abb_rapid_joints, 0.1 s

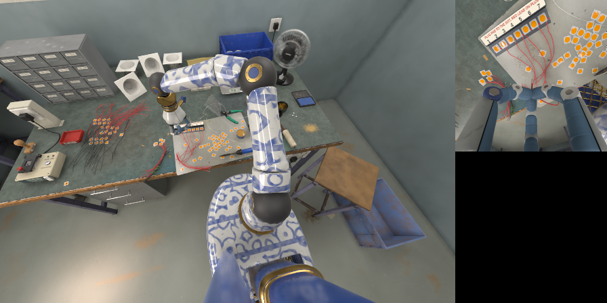R joints 10 52 67 92 -49 71 -142, 485 258 895, -1 0 -100, -88 -47 1, 0, tips 0 -5 134, 6 4 134, -6 4 135. Torso joints 474. Base. Camera 5 137 1480, 48 -11 -87, -22 -98 0
MoveAbsJ [10.3,51.6,66.5,91.8,-49.3,71.0,-142.3], vmax, fine, tool0;
g_MoveTo 0.0;
Set_thumb [0.0,-5.2,134.0];
Set_index [5.9,4.3,134.4];
Set_middle [-6.1,4.0,134.7];
Set_torso [473.6];
Set_base [0.0,0.0,0.0];

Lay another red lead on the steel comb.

MoveAbsJ [3.7,57.4,65.5,82.7,-53.0,73.7,-148.4], vmax, fine, tool0;
Set_thumb [0.0,0.8,129.9];
Set_index [-1.4,-0.7,128.9];
Set_middle [1.4,-0.8,129.0];
Set_torso [475.1];
Set_base [0.1,0.1,0.0];
